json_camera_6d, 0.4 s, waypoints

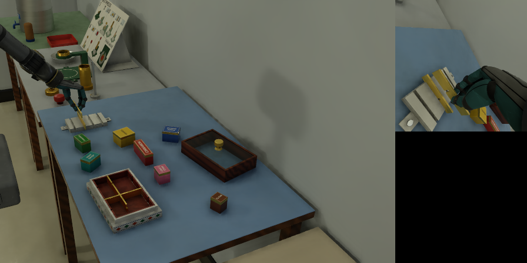R -413 -83 1506, 14 92 37, 84 -31 44, 0, tips 13 33 105, 20 45 105, 6 44 106. Base. Camera 771, 3 -87 -50
{"arm": {"position": [-0.413, -0.083, 1.506], "rotation": [-0.521, -0.251, 0.816, 0.842, -0.305, 0.444], "gripper": 0.000, "thumb": [0.013, 0.033, 0.105], "index": [0.020, 0.045, 0.105], "middle": [0.006, 0.044, 0.106]}, "base": [0.000, 0.000, 0.000]}

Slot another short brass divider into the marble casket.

{"arm": {"position": [-0.292, -0.082, 1.471], "rotation": [-0.798, -0.126, 0.589, 0.575, -0.450, 0.683], "gripper": 0.000, "thumb": [0.014, 0.045, 0.100], "index": [0.019, 0.040, 0.103], "middle": [0.005, 0.037, 0.102]}, "base": [0.000, 0.000, 0.000]}
